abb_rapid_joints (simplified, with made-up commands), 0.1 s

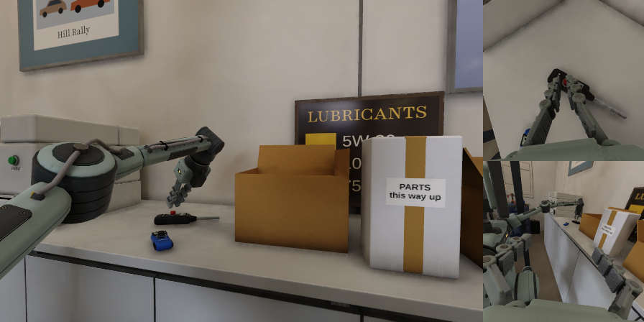R joints 11 60 60 113 -36 91 -11, 309 -336 1198, 36 93 -7, 93 -37 -9, 116. L joints 116 20 -120 33 78 -86 -109, 789 435 1074, 30 62 -73, 90 -44 0, 12. Torso joints 288. Camera 155 26 1219, 96 29 -3, 29 -96 0
T_ROB_R: MoveAbsJ [11.0,60.2,59.5,113.2,-36.0,90.6,-11.3], v10, fine, tool0;
T_ROB_R: g_MoveTo 116.0;
T_ROB_L: MoveAbsJ [115.7,20.1,-119.6,32.9,78.3,-85.9,-108.9], v10, fine, tool0;
T_ROB_L: g_MoveTo 12.4;
Set_torso [288.4];

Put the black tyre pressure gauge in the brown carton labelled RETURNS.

T_ROB_L: MoveAbsJ [114.2,17.3,-119.5,27.8,78.5,-88.2,-108.0], v300, fine, tool0;
T_ROB_L: g_MoveTo 52.4;
